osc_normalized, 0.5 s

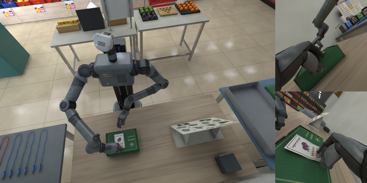R 578 -4 871, -3 36 -93, 7 93 35, 0, tips 24 44 81, 24 49 124, 6 44 75, -13 40 67. L 393 -3 861, 61 -23 -76, -73 22 -65, 26, tips 17 -26 123, 25 -68 125, 6 -68 125, -13 -40 66. Base. Camera 793 173 1975, -55 -1 -83, 4 100 -4

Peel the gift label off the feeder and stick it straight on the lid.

[0.000, 0.000, 0.000, 0.000, 0.000, 0.000, 1.00, 0.000, 0.000, 0.000, 0.000, 0.000, 0.000, 0.000, 0.000, 0.000, 0.000, 0.000, 0.000, 0.094, 0.014, -0.143, 0.056, 0.003, 0.008, 0.46, 0.000, 0.000, 0.000, 0.000, 0.000, 0.000, 0.000, 0.000, 0.000, 0.000, 0.000, 0.000, 0.000, 0.000, 0.000]
